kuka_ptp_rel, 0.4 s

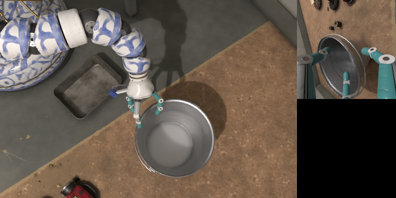R joints -46 2 28 18 16 -32 -59, 720 -321 280, 21 -61 -77, 8 79 -61, 86, tips 0 -51 147, 44 25 147, -44 25 147. Torso joints 212. Camera 778 -511 1147, -6 28 -96, 98 19 0

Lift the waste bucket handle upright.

PTP_REL {A1 -3.37, A2 1.40, A3 -0.98, A4 -3.36, A5 -2.88, A6 2.67, A7 -2.18}
GRIP(86.3)
